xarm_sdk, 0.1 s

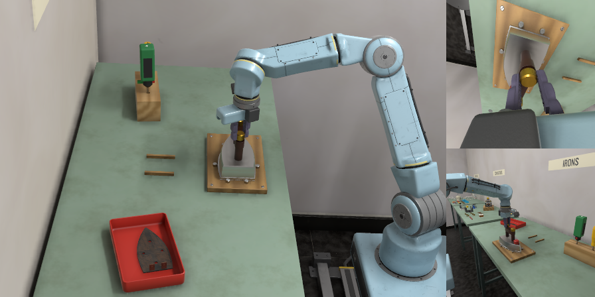R 513 -167 141, -1 -1 -100, 89 46 -1, 24. Base. Camera 665 1418 1165, -5 -83 -56, -100 2 6
arm.set_servo_cartesian([513.2, -167.3, 140.8, -179.5, 0.2, 117.6])
arm.set_gripper_position(279)
base.move(0.0, 0.0, 0.0)

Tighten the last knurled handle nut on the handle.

arm.set_servo_cartesian([512.3, -160.7, 140.8, -179.5, 0.2, 92.6])
arm.set_gripper_position(0)
